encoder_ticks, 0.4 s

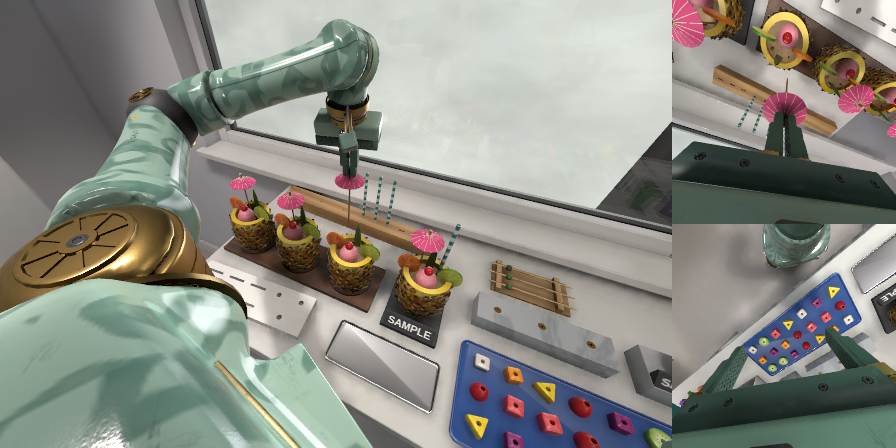R joints 108 45 -94 124 -114 108 -136, 375 -165 251, 0 1 -100, 0 100 1, 110. L joints 97 78 -74 116 130 -126 118, 420 414 292, 19 13 -97, -60 80 -1, 5. Torso joints 365. Base. Head 52 42. Camera 108 65 568, 46 58 -67, 78 -62 0
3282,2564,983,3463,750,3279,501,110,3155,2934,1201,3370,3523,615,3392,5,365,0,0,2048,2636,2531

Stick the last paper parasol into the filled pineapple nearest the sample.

3282,2565,984,3464,750,3279,501,110,3177,2933,1193,3433,3569,590,3475,0,365,0,0,2048,2634,2531
